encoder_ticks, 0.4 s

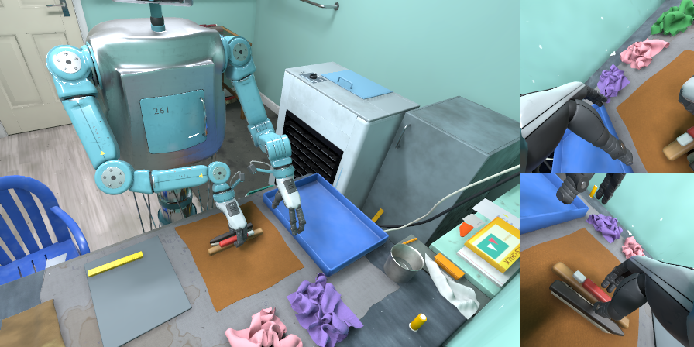R joints 42 1 -78 83 1 -83 78, 426 63 41, 0 0 -100, 100 -2 0, 31, tips 15 23 124, 21 68 125, 4 69 126. L joints 21 16 -19 110 7 -85 23, 494 195 129, 0 0 -100, -100 0 0, 96, tips 15 12 123, 21 -106 124, 4 -106 125. Torso joints 387. Base. Camera 945 -253 814, -62 46 -64, 53 84 9
2524,2056,1166,2993,2058,1102,2940,31,15,23,124,21,68,125,4,69,126,2282,2231,1827,3294,2132,1084,2313,96,15,12,123,21,-106,124,4,-106,125,387,0,0,2048

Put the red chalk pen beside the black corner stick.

2536,2062,1161,3017,2071,1082,2944,31,15,23,125,21,68,125,4,69,126,2282,2231,1827,3294,2132,1085,2313,96,15,12,123,21,-106,124,4,-106,125,387,0,0,2048
